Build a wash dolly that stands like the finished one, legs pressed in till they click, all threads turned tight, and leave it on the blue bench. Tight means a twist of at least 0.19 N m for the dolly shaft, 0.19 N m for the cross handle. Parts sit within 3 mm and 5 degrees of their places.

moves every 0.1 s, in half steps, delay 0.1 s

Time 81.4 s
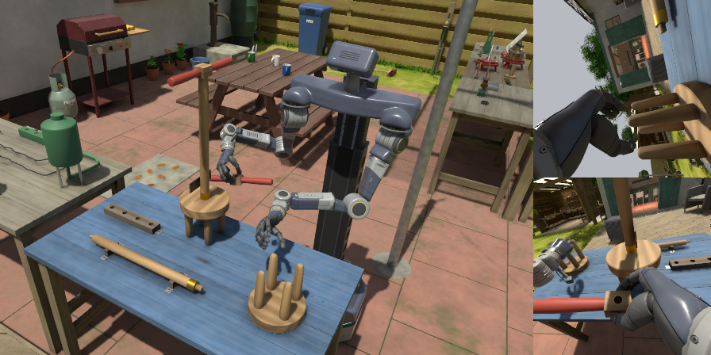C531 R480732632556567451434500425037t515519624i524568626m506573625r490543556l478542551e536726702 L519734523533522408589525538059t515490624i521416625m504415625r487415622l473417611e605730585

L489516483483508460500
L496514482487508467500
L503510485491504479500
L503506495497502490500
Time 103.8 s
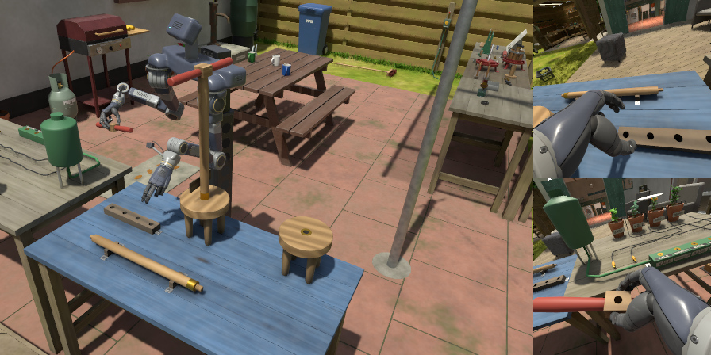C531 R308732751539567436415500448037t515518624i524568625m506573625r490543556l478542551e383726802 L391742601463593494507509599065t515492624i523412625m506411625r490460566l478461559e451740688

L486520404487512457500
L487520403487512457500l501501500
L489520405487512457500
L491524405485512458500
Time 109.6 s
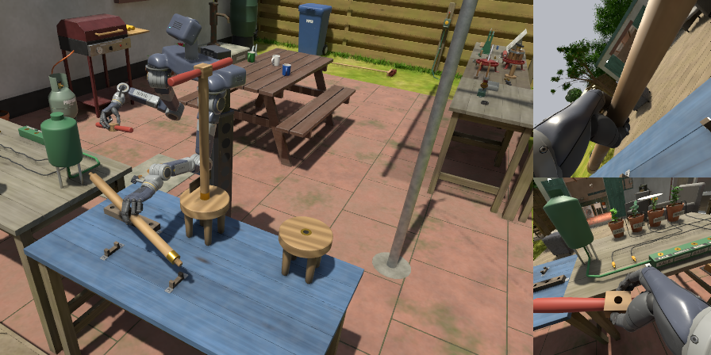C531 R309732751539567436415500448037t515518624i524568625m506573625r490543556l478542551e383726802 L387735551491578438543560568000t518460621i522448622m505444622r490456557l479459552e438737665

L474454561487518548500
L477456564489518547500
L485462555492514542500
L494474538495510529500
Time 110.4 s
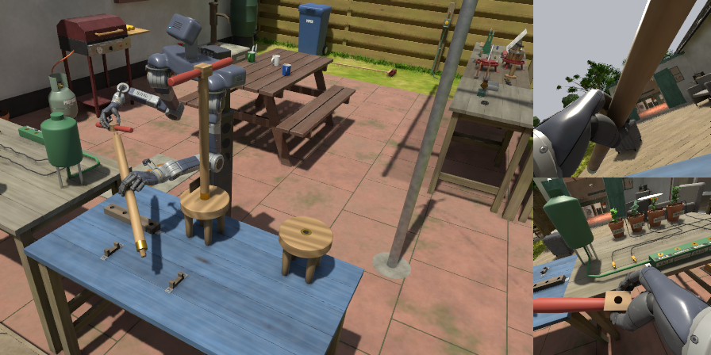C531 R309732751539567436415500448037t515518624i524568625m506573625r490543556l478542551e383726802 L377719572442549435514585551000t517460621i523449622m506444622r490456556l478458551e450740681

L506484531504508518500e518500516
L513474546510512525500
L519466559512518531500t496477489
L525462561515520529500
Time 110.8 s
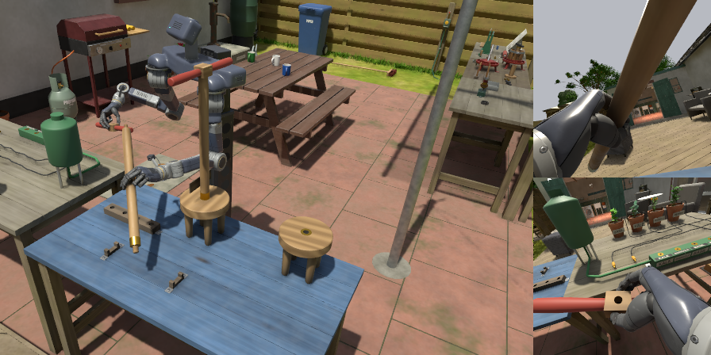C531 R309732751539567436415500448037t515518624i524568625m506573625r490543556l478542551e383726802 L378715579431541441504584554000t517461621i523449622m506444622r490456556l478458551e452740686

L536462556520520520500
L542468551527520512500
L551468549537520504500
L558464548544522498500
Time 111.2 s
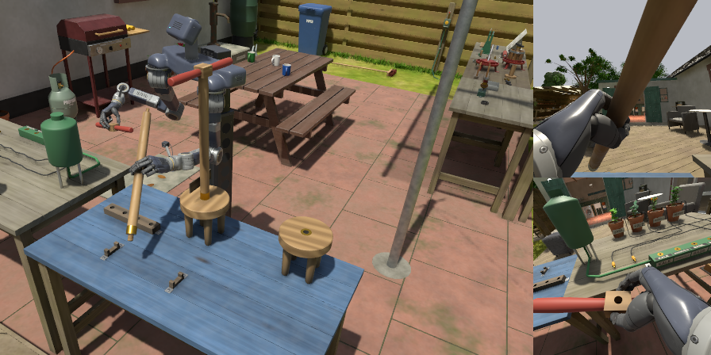C531 R308732751539567436415500448037t515518624i524568625m506573625r490543556l478542551e383726802 L385706594416537460501574567000t517461621i523449622m506444622r490456557l478458551e446739699

L562462543549522492500
L558464538551522488500t495477489m500505497
L552466533550522483500
L543466529549520482500e577488365
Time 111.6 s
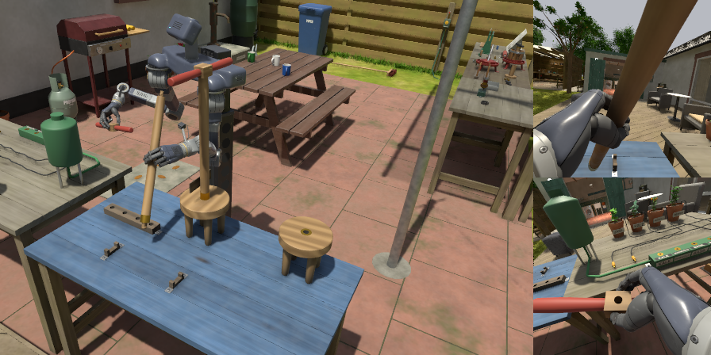C531 R309732751539567436415500448037t515518624i524568625m506573625r490543556l478542551e383726802 L397699605414551491517545587000t516461621i523449622m506444622r490455557l478458551e452740683

Rt504527493m499491498 L537466527548518480500
L529466528546518481500
L520468522537516486500
L510474515527512489500
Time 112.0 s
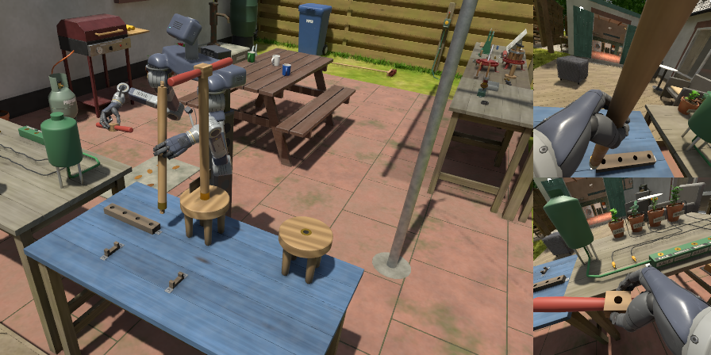C531 R309732751539567436415500448037t515518624i524568625m505573625r490543556l478542551e383726802 L403693611422559519533514593000t516461621i523449622m507444622r490455557l478458551e465735662

L505484509517506492500
hold
hold
Li498506497
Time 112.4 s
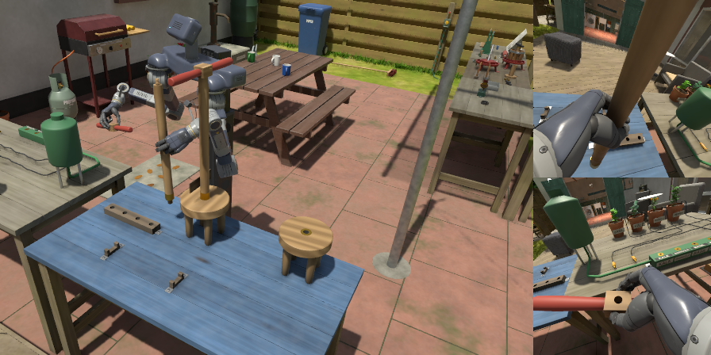C531 R309732751539567436415500448037t515518624i524568625m505573625r490543556l478542551e383726802 L404690614426560531539500592000t515461621i523449622m507444622r490455557l478458551e470730652

B495500501
B483501504
B469503507
B456504510
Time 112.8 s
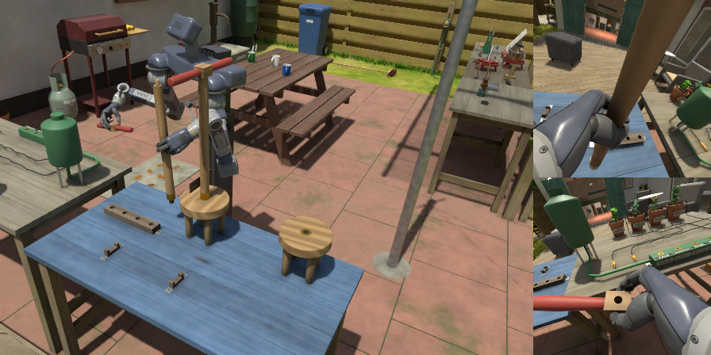C531 R310733752539567437415500448037t515518624i524568625m505573625r490543556l478542551e385726803 L406690615426560531538499592000t516461621i522449622m507444622r490455557l478458551e473730654

B447504512
B443504513
B444505513
B449504512
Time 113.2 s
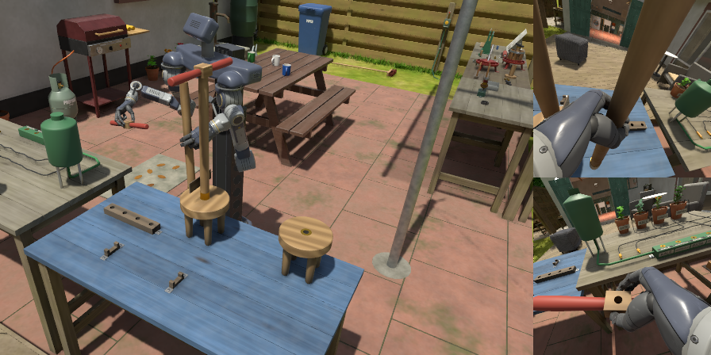C531 R328732764541567438417500445037t516518624i524568625m505573625r490543556l478542551e399726816 L429689630425560528535500594000t516461621i522449622m507444622r490455557l478458551e492730671

B458503510
Rt502527493 B470502507
B484502503
B496502501
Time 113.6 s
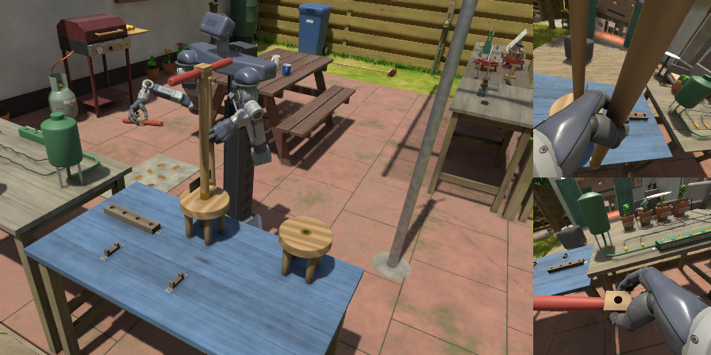C531 R342732773543567439418499442037t515518624i524568625m505573625r490543556l478542551e411726828 L447689643424560525532500595000t516461621i522449622m507444622r490455557l478458551e509730685

B500507501
L496500495t495477489m499506497 B499514503
B497523504
B496530505
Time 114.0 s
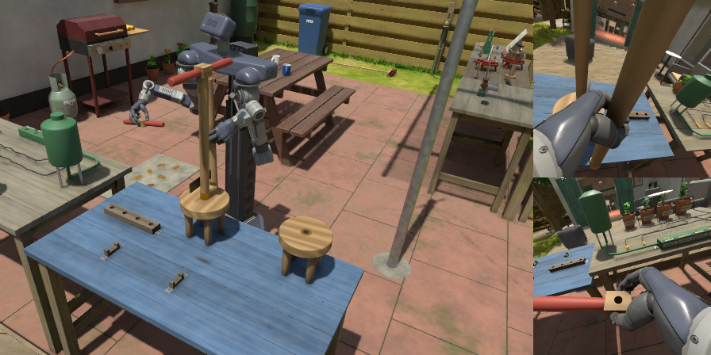C531 R343733771544567440419500442037t515518624i524568625m505573625r490543556l478542551e414726827 L448690642424560525531500595000t516461621i522449622m507444622r490455557l478458551e512730684

B494537507
B493543508
B493548509
B492553509
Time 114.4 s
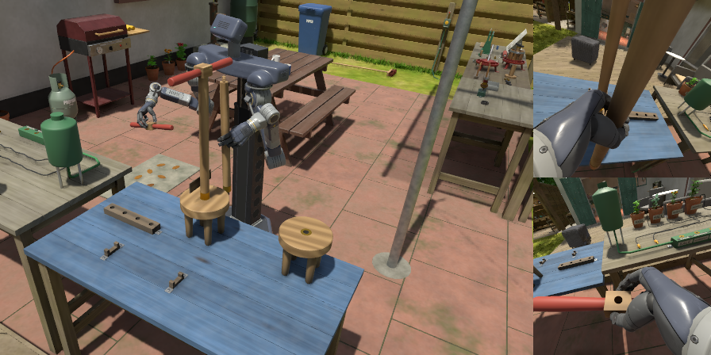C531 R357732760545567440420500440037t515518624i524568625m505573625r490543556l478542551e426726817 L466690633424560524529500596000t515461621i522449622m506444622r490455557l478458551e528730677

B492558510
B491562511
B490565512
B490567513
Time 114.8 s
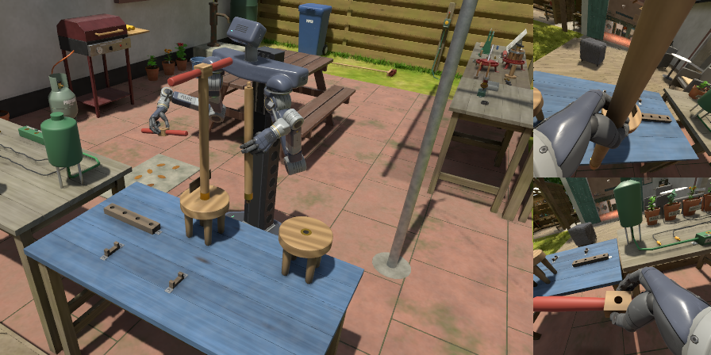C531 R379732743546567442422500438037t515518624i524568625m505573625r490543556l478542551e447726803 L492690620423560521527500596000t515461621i522449622m506444622r490455557l478458551e552730665

B490568513
Lt494477489i499506498 B490569513
B490568512
Rt501527493 B490567512
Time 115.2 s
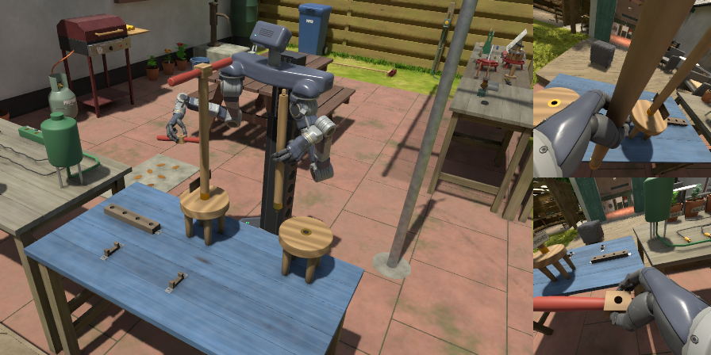C531 R407732724549567444425500434037t515518624i524568625m505573625r490543556l478542551e471726786 L524690605422560518523500597000t515461621i522449622m506444622r490455557l478458551e582730653

B490566512
B491563511
B491559511
B492555510
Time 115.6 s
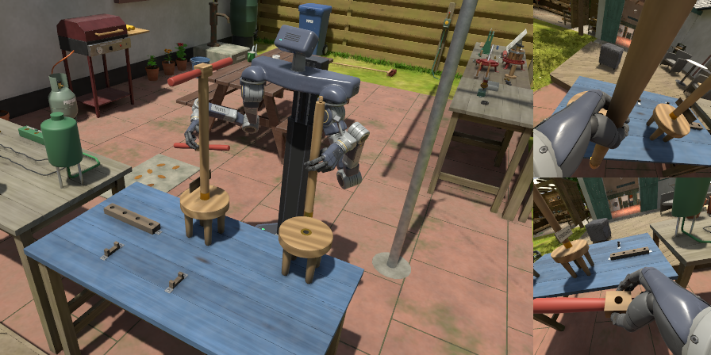C531 R434732706551567446427500432037t514519624i524568625m505573626r490543556l478542551e496726771 L555690591421560515519500598000t515461621i523448622m506444622r490455557l478458551e612730642

B493550509
B494544508
B494538507
B495531506
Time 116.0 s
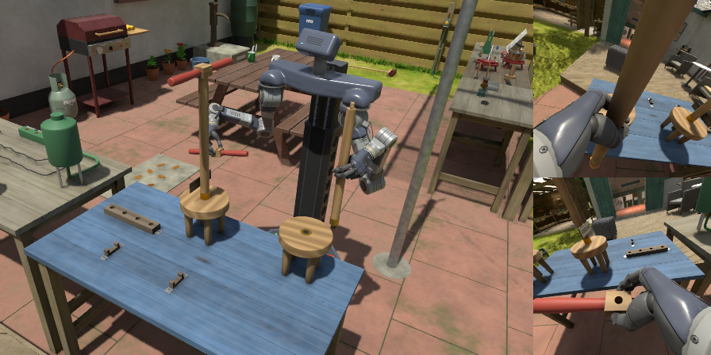C531 R457732692552567447429500429037t514519624i524568625m505573626r490543556l478542551e518726758 L582690581421560513516500599000t515461621i523448622m506444622r490455557l478458551e639730633

B496524505
B498517503
B499510501
B500506501
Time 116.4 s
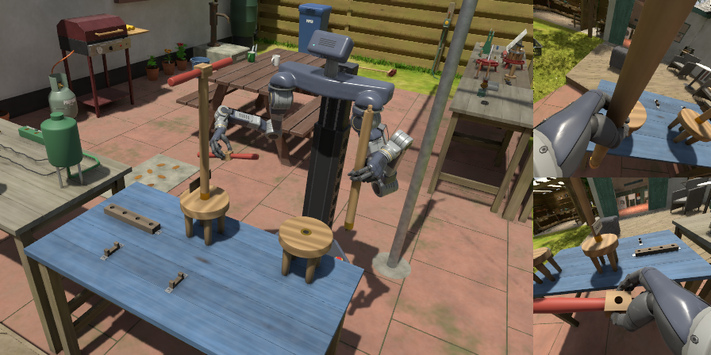C531 R466732687553567448430500429037t514519624i524568625m505573626r490543556l478542551e525726754 L592690578421560512515500599000t515461621i523448622m506444622r490455557l478458551e646730631

Rt504527493 B504512504
B508525509
B512539514
B514549518
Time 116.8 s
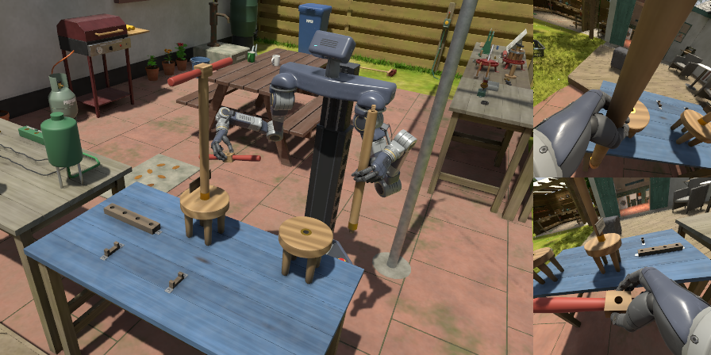C531 R469733682554566448431500428037t514518624i524568625m505573626r490543556l478542551e528726749 L596689575421561510514500599000t515461621i523449622m506444622r490455557l478458551e651730627

B516554520
B516553519
B514547517
B511536513
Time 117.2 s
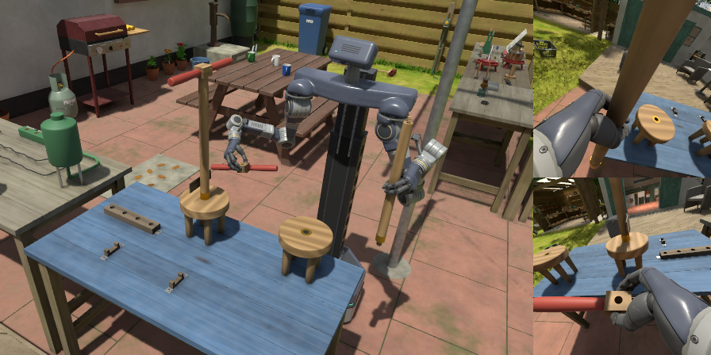C531 R488732656556567452435500424037t515518624i524568625m505573626r490543556l478542551e542726728 L623690556420560506507500600000t515461621i523448622m506444622r490455557l478458551e672730614

B507523509
B503509504
hold
hold
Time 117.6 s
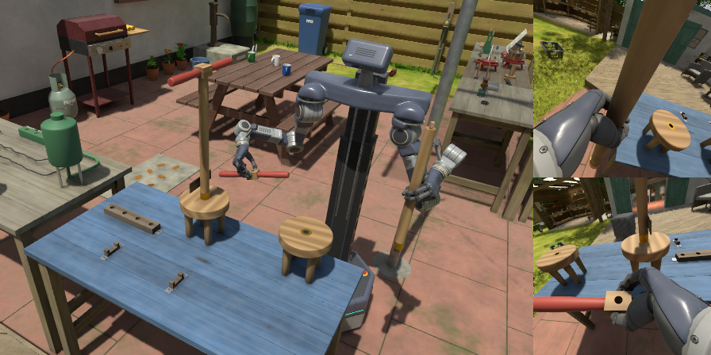C531 R498732645558567454438500422037t515518624i524568625m505573626r490543556l478542551e549726719 L635690549420560504505500600000t515461621i523448622m506444622r490455557l478458551e682730608

hold
hold
hold
Li499505498m499507496r500501499
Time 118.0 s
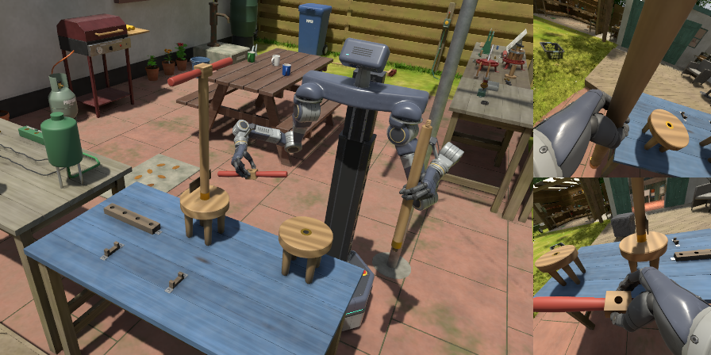C531 R497732646558567453437500422037t515518624i524568625m505573626r490543556l478542551e549726719 L633690550420560504505500600000t515461621i523448622m506444622r490455557l478458551e682730608

hold
hold
hold
hold
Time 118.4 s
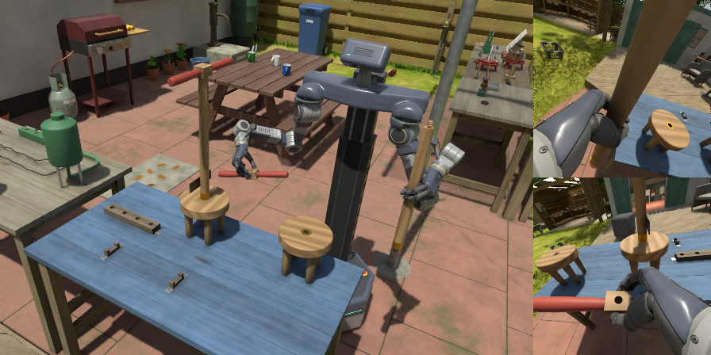C531 R497732646558567454438500422037t515518624i524568625m505573626r490543556l478542551e549726719 L634690550420560504505500600000t515461621i523448622m506444622r490455557l478458551e682730608

R501494502 L502492503
R501486502e500486500 L502484503e502486499
R501476502e500476500 L501476502e498476501
R500468503e502468499 L501468502e498468501
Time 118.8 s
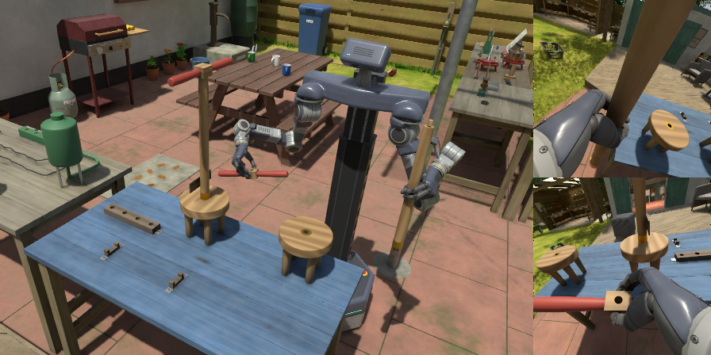C531 R497731646558567454438500422037t515518624i524568625m505573626r490543556l478542551e549725719 L634688550420560504505500600000t514461621i523448622m506444622r490455557l478458551e683728607

R500460503e500462500 L502460503e502460499
R502452503e498456501 L502450503e506454495
R502446503e495454504 L502444503e510450490
R500450503e495456504 L501448502e507452492
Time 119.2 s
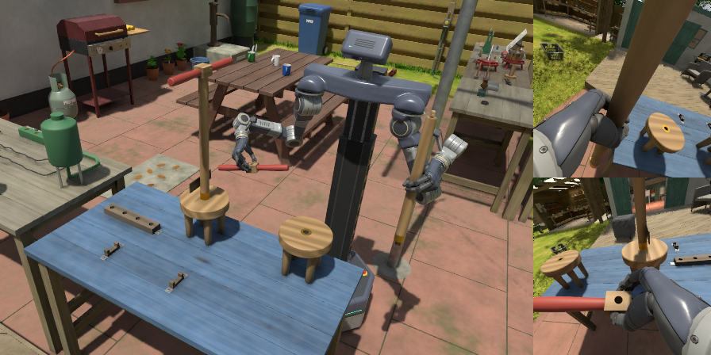C531 R497722646558567454438500422037t515518624i524568625m505573626r490543556l478542551e549716719 L634680550420560504505500600000t514461621i523448622m506444622r490455557l478458551e683720607

R500456503e498458501 L501454502e503458498
R500460503e500460500 L500458503e500460500
R501458502e500460500 L501458504e500460500
R501458502e500460500 L502456503e502458499
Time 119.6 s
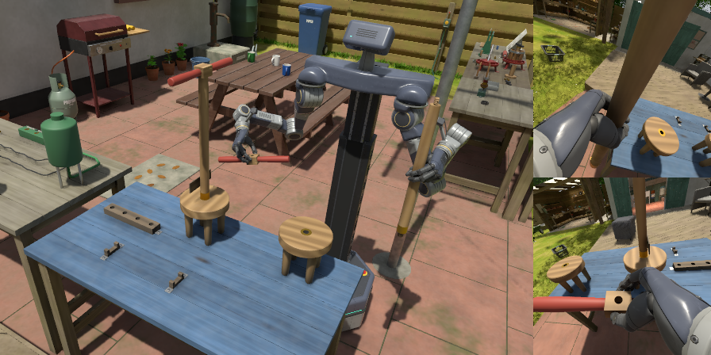C531 R497711646558567454438500422037t515518624i524568625m505573626r490543556l478542551e548705719 L633668550420560504505500600000t514461621i523448622m506444622r490455557l478458551e683708606

R502460503e502460499 L502458503e500458500
R501458504e500460500 L502456503e502458499
R500458503e500460500 L502458503e502460499
R501458502e498460501 L501456502e503458498
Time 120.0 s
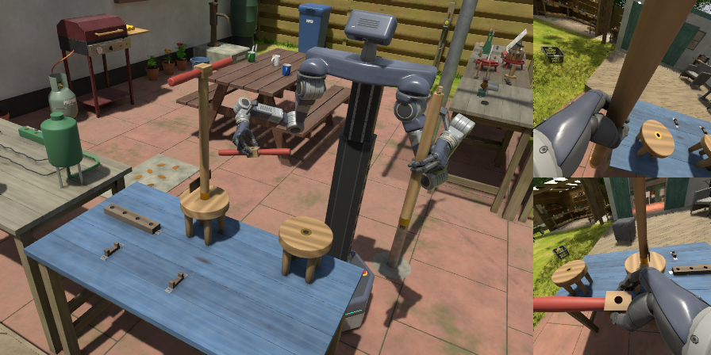C531 R497703646558567453437500422037t515518624i524568625m505573626r490543556l478542551e548698719 L634660550420560504505500600000t514461621i523448622m506444622r490455557l478458551e683701606

R501460502e500460500 L501458502e502460499
R500458503e500460500 L502456503e502458499
R501460504e500460500 L502458503e500460500
R502458503e500460500 L502458503e502460499
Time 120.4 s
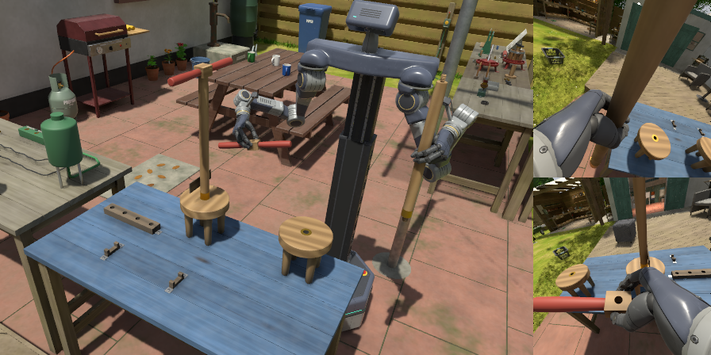C531 R497694646558567454437500422037t515518624i524568625m505573626r490543556l478542551e548689719 L634651550420560504505500600000t514461621i523448622m506444622r490455557l478458551e683692606

R501460502e500460500 L501460504e500460500
R501458502e498458501 L502456503e502458499
R501458504e500458500 L501456502e502458499
R501456504e500458500 L501456502e502458499
